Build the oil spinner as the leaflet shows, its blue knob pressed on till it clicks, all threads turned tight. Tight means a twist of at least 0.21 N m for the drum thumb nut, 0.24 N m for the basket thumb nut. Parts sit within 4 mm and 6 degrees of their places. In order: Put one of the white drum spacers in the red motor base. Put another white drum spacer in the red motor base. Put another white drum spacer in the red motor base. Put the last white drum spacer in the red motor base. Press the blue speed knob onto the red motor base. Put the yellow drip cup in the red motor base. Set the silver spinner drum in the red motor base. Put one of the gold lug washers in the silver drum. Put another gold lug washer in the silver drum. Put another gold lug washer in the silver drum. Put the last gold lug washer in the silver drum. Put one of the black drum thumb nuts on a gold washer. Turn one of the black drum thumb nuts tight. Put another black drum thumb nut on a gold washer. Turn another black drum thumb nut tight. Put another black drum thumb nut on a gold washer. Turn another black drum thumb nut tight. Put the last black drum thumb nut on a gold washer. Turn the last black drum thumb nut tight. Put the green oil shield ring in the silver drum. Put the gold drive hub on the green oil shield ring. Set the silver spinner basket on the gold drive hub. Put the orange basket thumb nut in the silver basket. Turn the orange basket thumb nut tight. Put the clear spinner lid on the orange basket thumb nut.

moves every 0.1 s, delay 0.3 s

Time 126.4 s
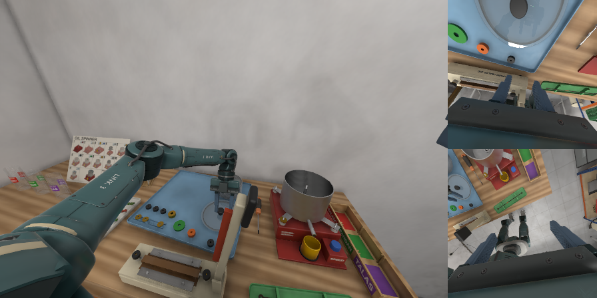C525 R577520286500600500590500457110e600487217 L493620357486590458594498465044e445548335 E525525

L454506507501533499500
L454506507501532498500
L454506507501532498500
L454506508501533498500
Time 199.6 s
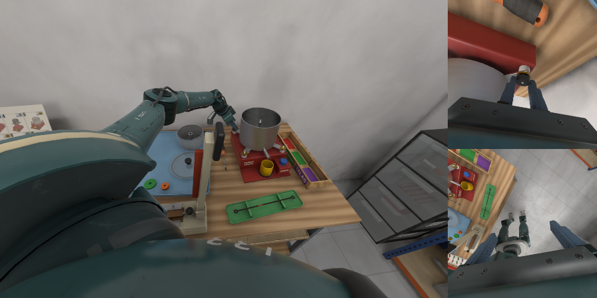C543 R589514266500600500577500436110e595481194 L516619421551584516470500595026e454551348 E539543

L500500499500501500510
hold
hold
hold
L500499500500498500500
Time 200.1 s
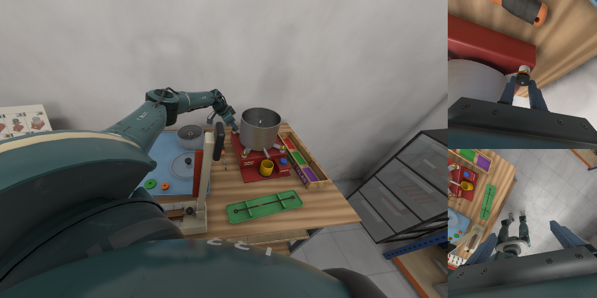C543 R589514266500600500577500436110e595481194 L516619421551584515472500596027e455552348 E539543

L500500500500493500500
L500500501500490500500
L499500501500489500500
L499499501500491500500
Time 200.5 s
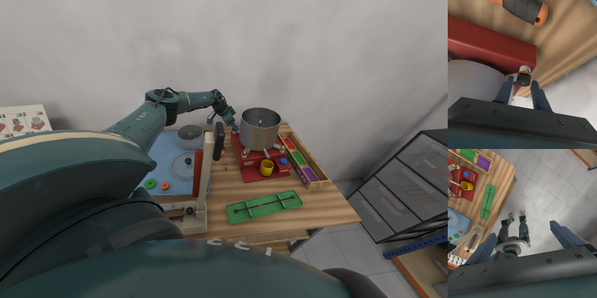C543 R589514266500600500577500436110e595481194 L516619420551584516470500595036e453551348 E539543

hold
hold
hold
L500500500500500500464
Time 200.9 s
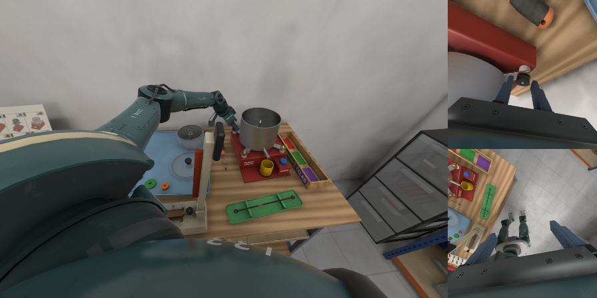C543 R589514266500600500577500436110e595481194 L516619421548584523457500590036e450549348 E539543

hold
hold
L501500499
L501500499500504500500
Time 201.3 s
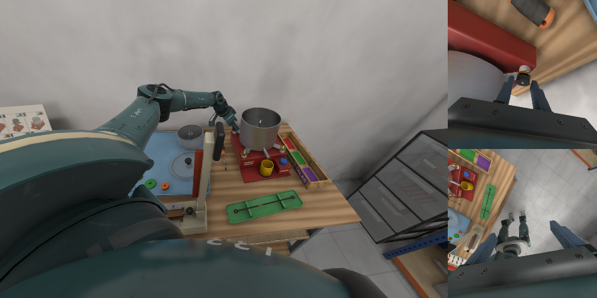C543 R589514266500600500577500436110e595481194 L515619421548585523456500590027e450549348 E539543

L501500499500510500500
L501500499500511500500
L501500499500507500500
hold
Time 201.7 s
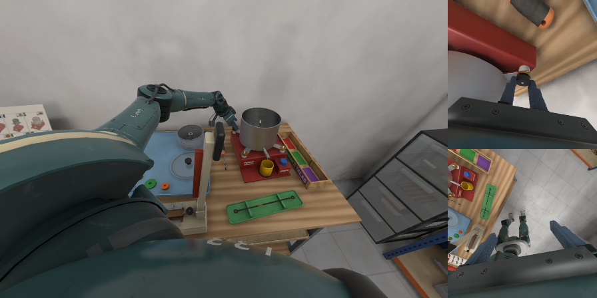C543 R589514266500600500577500436110e595481194 L515619421549585522459500591025e452550348 E539543

hold
L501500499500502500512
hold
hold
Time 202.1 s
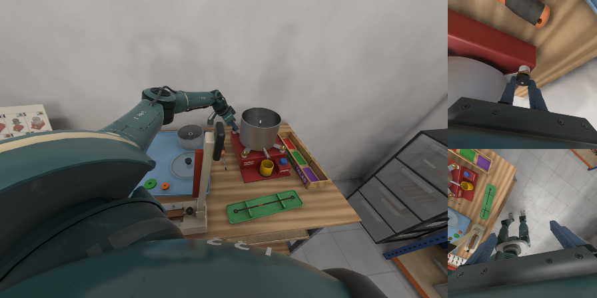C543 R589514266500600500577500436110e595481194 L516619421550584518466500594025e453551348 E539543

hold
L499498500
L499484500
L496470500500501501507
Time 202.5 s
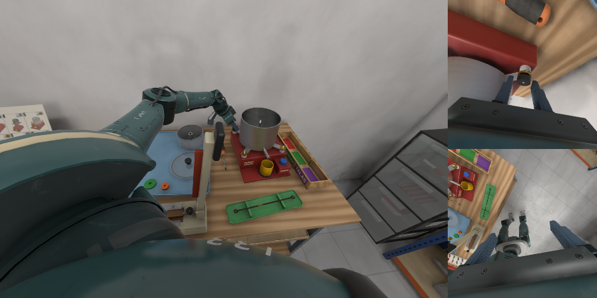C543 R589514266500600500577500436110e595481194 L516619420551584518467500594037e453551348 E539543

L482468500499506503500
L464476498498512506500
L449494493498517509500
L441509488498521511500
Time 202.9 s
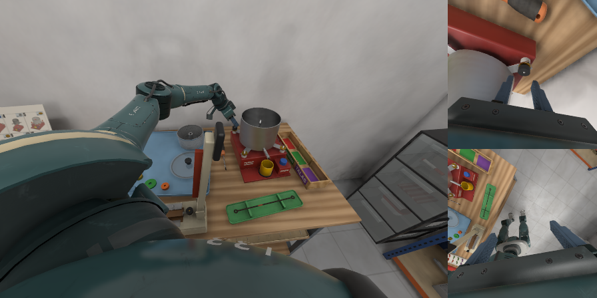C543 R589514266500600500577500436110e594481194 L512609420549586515471500596044e449545348 E539543

L441515487498520512500
L445514488499516512500e483497497
L457511491499511509500
L470508494499507506500
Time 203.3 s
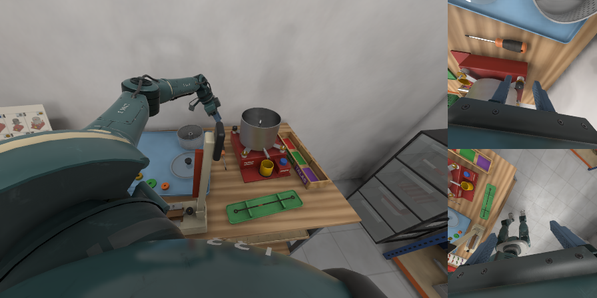C543 R589514266500600500577500436110e595481194 L491609417539592502496500600044e444544347 E539543

L485504497500503504500
hold
L500500500
hold
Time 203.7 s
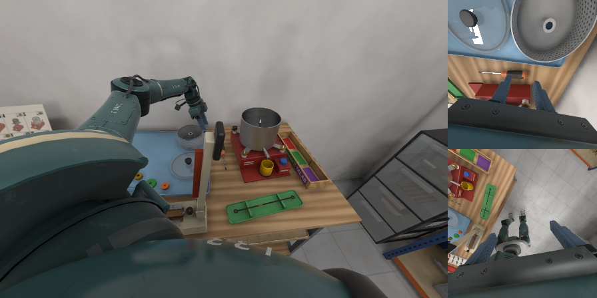C543 R589514266500600500577500436110e595481194 L474613414528596496511501599044e438544346 E539543

B499500501
B492500505
B478500513
B464500522
B452501530
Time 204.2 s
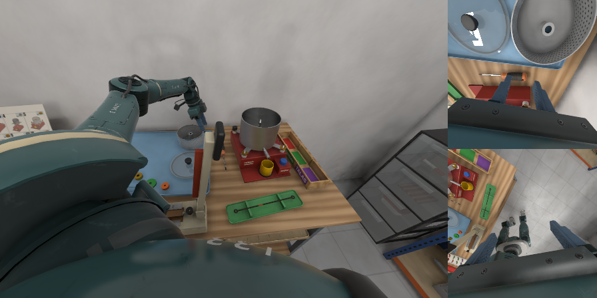C543 R588514266500600500577500436110e594481194 L474614413527596496511501599044e436543345 E539543

B445501534
B443500535
B446500533
B453500529
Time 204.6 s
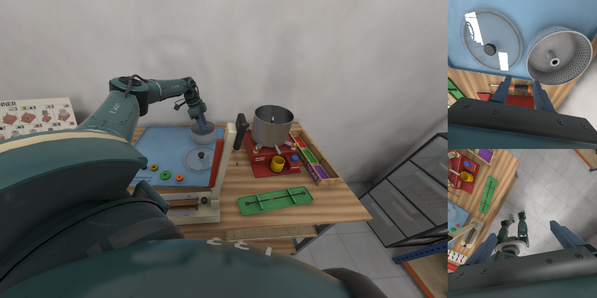C543 R588514266500600500577500436110e594481194 L474613414527596496511501599044e437543346 E539543

B463500523
B477500515
hold
hold
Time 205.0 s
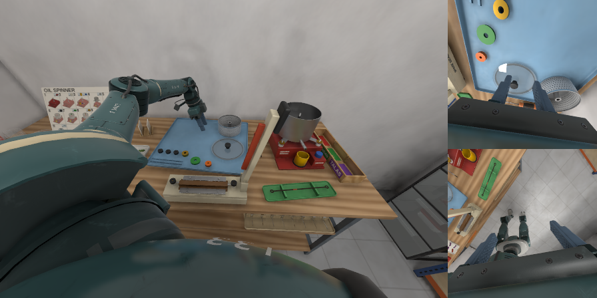C543 R589514266500600501577500436110e594481194 L474613414527596497511500599044e435543344 E539543

hold
hold
hold
hold
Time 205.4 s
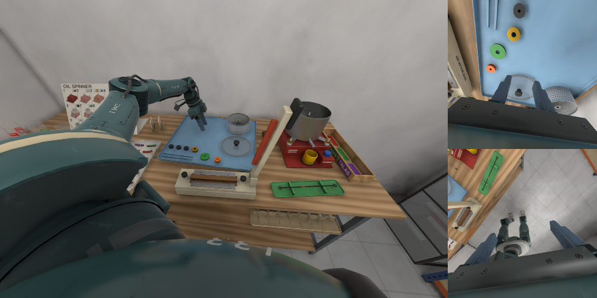C543 R589514266500600500577500436110e594481194 L474614413527596496511501599044e437543346 E539543

hold
hold
hold
L486502497501502503500
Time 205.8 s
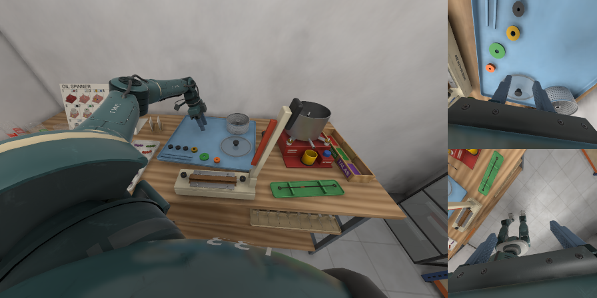C543 R589514266500600500577500436110e594481194 L474613414527596496511501599044e437543346 E539543

L471506495501505505500
L458508493501507507500
L450510491502509509500
L446510491503510511500
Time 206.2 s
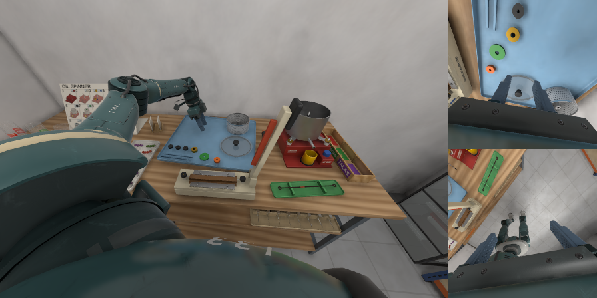C543 R589514266500600500577500436110e594481194 L472614413525597497512500599044e435543345 E539543

L445512491503510511500
L452516492502509509500
L461521494502507508500
L479522497501504505500
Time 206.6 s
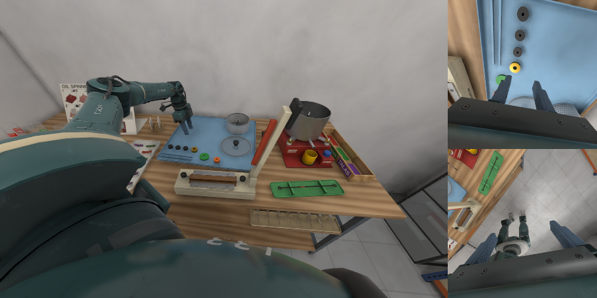C543 R589514266500600500577500436110e595481194 L448619409510600498527499596044e422543340 E539543

L493520499
L500512500
L500503500501500500500
hold
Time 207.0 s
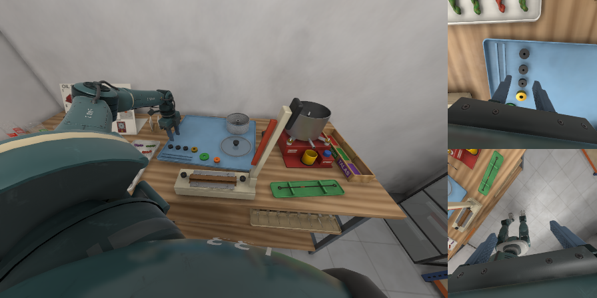C543 R589514266500600500577500436110e595481194 L434626407500600500535500594044e419544339 E539543

hold
hold
hold
L500500501
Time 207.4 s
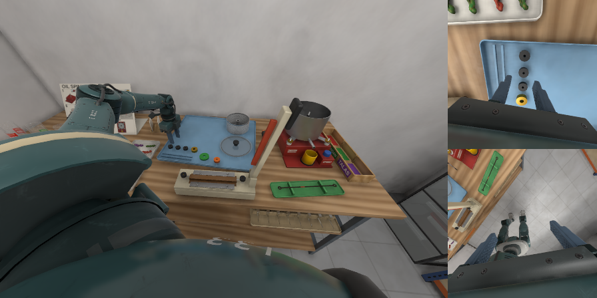C543 R589514266500600500577500436110e595481194 L434629407500600500535500594044e420545339 E539543

L501500501
hold
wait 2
L500512501
L501523502
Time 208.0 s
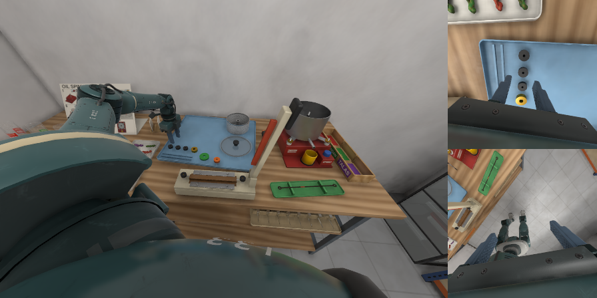C543 R589514266500600500577500436110e594481194 L434629407500600500535500594044e420546339 E539543

L501527501
L500524501
L500519500
L500513500
